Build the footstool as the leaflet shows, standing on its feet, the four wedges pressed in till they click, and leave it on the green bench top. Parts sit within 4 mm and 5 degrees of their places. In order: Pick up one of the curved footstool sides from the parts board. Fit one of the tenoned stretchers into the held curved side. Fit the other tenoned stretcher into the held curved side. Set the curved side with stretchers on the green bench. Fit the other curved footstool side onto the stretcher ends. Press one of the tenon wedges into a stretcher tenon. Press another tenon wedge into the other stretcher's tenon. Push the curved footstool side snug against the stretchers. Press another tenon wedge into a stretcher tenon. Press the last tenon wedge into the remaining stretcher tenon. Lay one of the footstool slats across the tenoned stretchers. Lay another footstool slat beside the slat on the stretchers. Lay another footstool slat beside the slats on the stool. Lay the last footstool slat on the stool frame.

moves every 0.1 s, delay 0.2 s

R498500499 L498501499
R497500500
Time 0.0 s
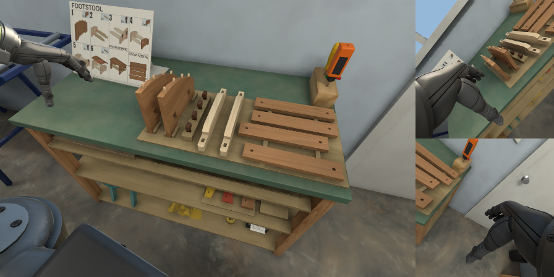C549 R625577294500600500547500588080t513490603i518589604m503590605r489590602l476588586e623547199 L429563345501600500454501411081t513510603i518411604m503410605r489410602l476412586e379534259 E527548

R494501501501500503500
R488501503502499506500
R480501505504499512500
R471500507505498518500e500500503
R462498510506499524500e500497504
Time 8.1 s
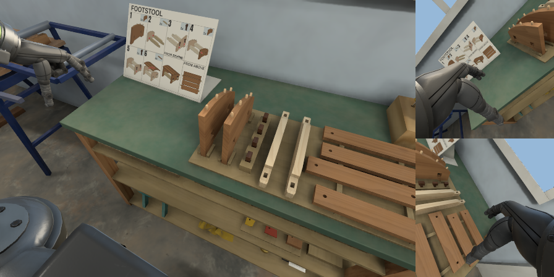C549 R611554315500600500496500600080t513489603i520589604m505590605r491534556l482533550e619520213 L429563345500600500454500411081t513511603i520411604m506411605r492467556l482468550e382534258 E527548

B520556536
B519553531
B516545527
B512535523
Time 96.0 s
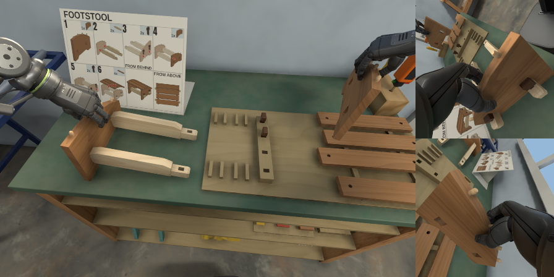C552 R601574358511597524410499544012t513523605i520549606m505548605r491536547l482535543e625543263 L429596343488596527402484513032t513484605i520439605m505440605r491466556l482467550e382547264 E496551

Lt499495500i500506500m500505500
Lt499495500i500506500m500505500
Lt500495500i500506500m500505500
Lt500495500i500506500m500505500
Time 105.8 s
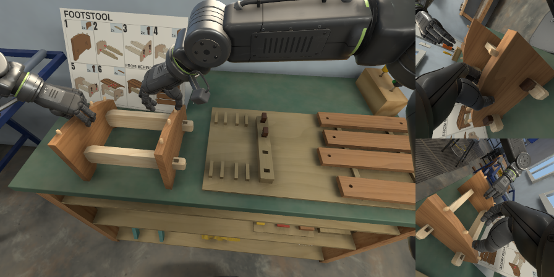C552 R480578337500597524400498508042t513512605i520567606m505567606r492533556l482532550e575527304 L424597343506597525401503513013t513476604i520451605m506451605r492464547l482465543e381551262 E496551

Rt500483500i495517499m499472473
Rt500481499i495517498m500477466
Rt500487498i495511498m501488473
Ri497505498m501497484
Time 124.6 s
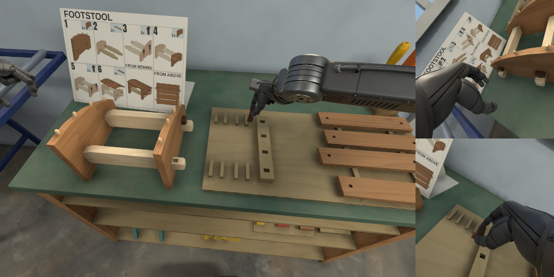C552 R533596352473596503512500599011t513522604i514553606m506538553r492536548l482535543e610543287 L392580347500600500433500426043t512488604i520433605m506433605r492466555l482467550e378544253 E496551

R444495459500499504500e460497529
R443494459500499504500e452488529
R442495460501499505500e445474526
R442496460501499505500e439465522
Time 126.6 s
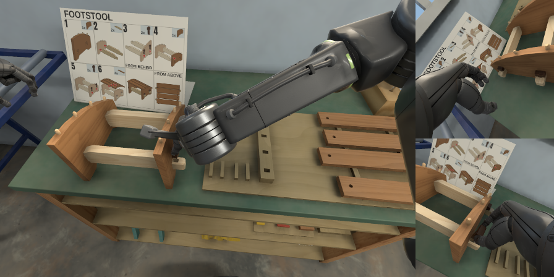C552 R485595322461592500510504599011t514521604i513552605m506538552r492536547l482535543e570527305 L392580347500600500433500426043t512488604i520433605m506433605r492466555l482467550e378544253 E496551

R497508498
R499509498
R500509498
R500508498
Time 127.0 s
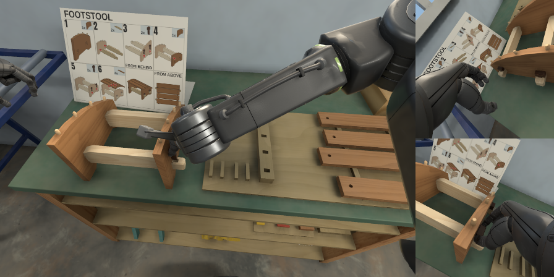C552 R483598323461592499509505599011t513521604i513552605m506538552r492536547l482535543e568529306 L392580347500600500433500426043t512488604i520433605m506433605r492466555l482467550e378544253 E496551

hold
hold
hold
hold
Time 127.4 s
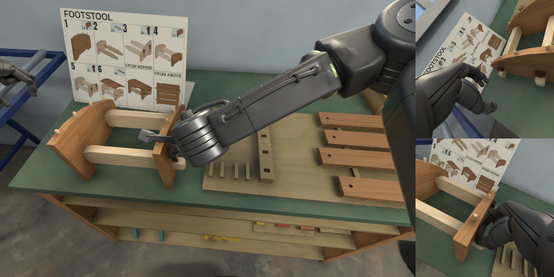C552 R483600323461592499509505599011t513521604i513552605m506538552r492536547l482535543e568531307 L392580347500600500433500426043t512488604i520433605m506433605r492466555l482467550e378544253 E496551

R500504498t502526491i504475489m500500501r500500501
R500508498t504535484i507466481
R500513498t504536483i507466480e498510503
R500517498t505537482i507465479r500500499
R501518498
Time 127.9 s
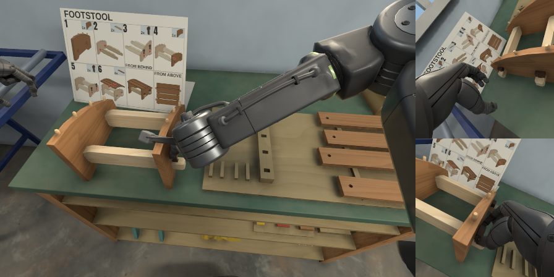C552 R483601323461592499509505599010t513522604i513552605m506538553r492536548l482535543e567531307 L392580347500600500433500426043t512488604i520433605m506433605r492466555l482467550e378544253 E496551

R501517498m500500499
R500515498
R500513497
R500512497
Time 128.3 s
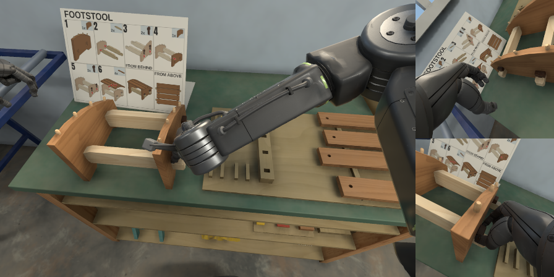C552 R483606323461592499509505599010t513522604i513552605m506538553r492536547l482535543e567535308 L392580347500600500433500426043t512488604i520433605m506433605r492466555l482467550e378544253 E496551

R500511498
R500512498
R500512498
R500511498
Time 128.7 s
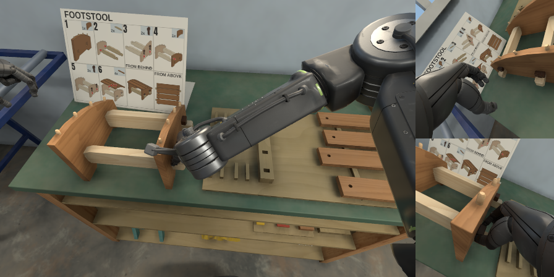C552 R483609323460592499509505599010t514523604i513552605m506538552r492536547l482535543e566537309 L392580347500600500433500426043t512488604i520433605m506433605r492466555l482467550e378544254 E496551

hold
hold
hold
R499504498t502536483
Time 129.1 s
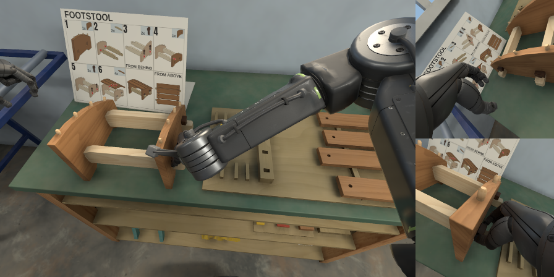C552 R483610323460592499509505599010t515522604i513552605m506538552r492536547l482535543e566538309 L392580348500600500433500426043t512488604i520433605m506433605r492466555l482467550e378544254 E496551

R499501498
R499498498e499498500
R500496497
R500496497
hold
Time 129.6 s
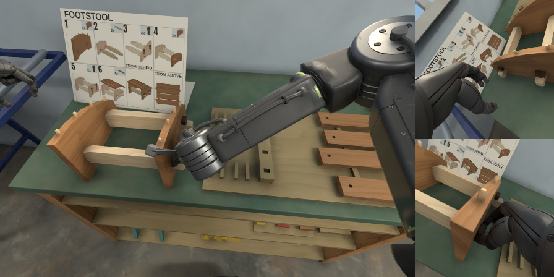C552 R483610323461592499509505599010t514522604i513552605m506538552r492536547l482535543e566538308 L392580347500600500433500426043t512488604i520433605m506433605r492466555l482467550e378544254 E496551

hold
hold
hold
R501502498t502528489i506472486
Rt500510498i502490497
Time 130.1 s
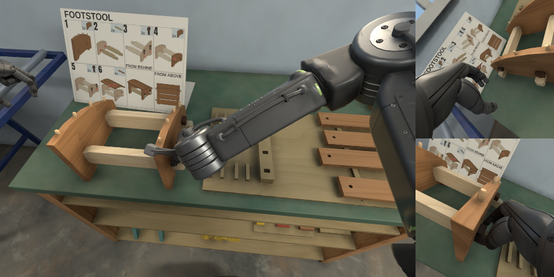C552 R483609323461592499510505599010t514522604i513552605m506538552r492536547l482535543e566537308 L392580347500600500433500426043t512488604i520433605m506433605r492466555l482467550e378544253 E496551

R502496498t500499500i500501500
R504487498i500502500
R508475497t500499500i500502500
R514467497t500499500i500502500e521481492
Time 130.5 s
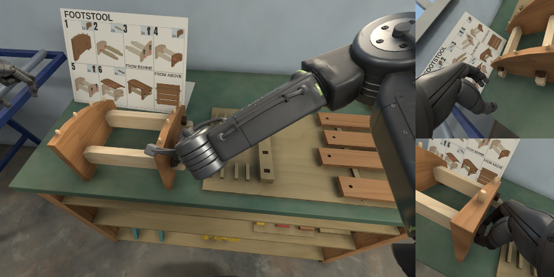C552 R483609323461592499509505599013t513520605i513554606m506538552r492536547l482535543e566537308 L392580347500600500433500426043t512488604i520433605m506433605r492466555l482467550e378544253 E496551

R530472499498500500500t500496500i500505500m500500502r500499501l500500501e536482487
R548482501497499500500t500494500i500508500m500499505e553488481
R562495502495499500500t500496500m500498506r500498505l501498504
R569503502495499500500i500504500m500499506r500499503l500499503
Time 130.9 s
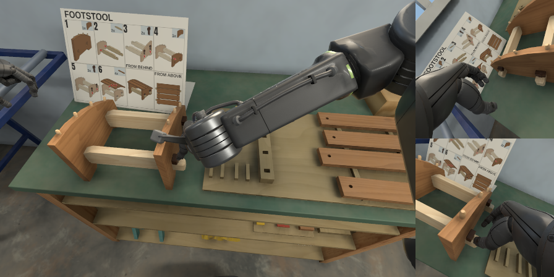C552 R490599323461592498509506599017t513518605i513558605m506537553r492536547l481535543e573530306 L392580347500600500433500426043t512488604i520433605m506433605r492466555l482467550e378544253 E496551

R572508501495500500500m500500505r500499506l500499505e570512465
R572510500495500500500e568513459
R572511499496499500500l501499502
R571511498496499500500t499500500r500500502l501500501e559525449
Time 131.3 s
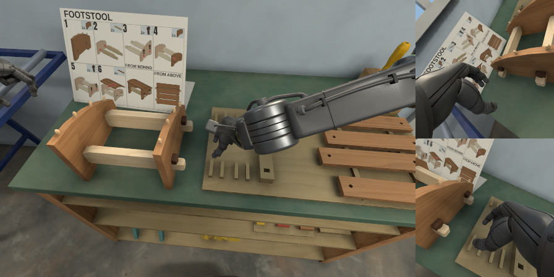C552 R512599324460591493508511599022t513515605i513563605m506536561r492534553l482533548e595530295 L392580347500600500433500426043t512488604i520433605m506433605r492466555l482467550e378544253 E496551

R571511497e553533445
R572511495497499500500l500500501e547534440
R572511494
R572510493m500500501
